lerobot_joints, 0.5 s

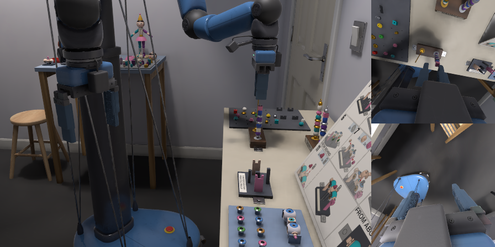R joints 34 2 113 0 -114 -34, 373 -410 167, 0 0 -100, 0 -100 0, 94. L joints -20 17 89 0 -106 53, 511 57 152, 0 0 -100, 54 -84 1, 24. Torso joints 842. Base. Camera 887 -777 403, -57 74 -36, 80 61 -1
{"right_j1.pos": 33.6, "right_j2.pos": 1.5, "right_j3.pos": 112.7, "right_j4.pos": 0.0, "right_j5.pos": -114.2, "right_j6.pos": -33.6, "right_grip.pos": 100, "left_j1.pos": -20.0, "left_j2.pos": 17.2, "left_j3.pos": 89.3, "left_j4.pos": 0.2, "left_j5.pos": -106.2, "left_j6.pos": 52.8, "left_grip.pos": 26, "t1.pos": 841.9, "forward.pos": 0.0, "left.pos": 0.0, "turn_left.pos": 0.0}

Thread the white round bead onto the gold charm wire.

{"right_j1.pos": 33.6, "right_j2.pos": 1.5, "right_j3.pos": 112.6, "right_j4.pos": 0.0, "right_j5.pos": -114.2, "right_j6.pos": -33.6, "right_grip.pos": 100, "left_j1.pos": -11.1, "left_j2.pos": 4.2, "left_j3.pos": 104.3, "left_j4.pos": 0.0, "left_j5.pos": -108.2, "left_j6.pos": 61.1, "left_grip.pos": 26, "t1.pos": 841.9, "forward.pos": 0.0, "left.pos": -0.1, "turn_left.pos": 0.0}
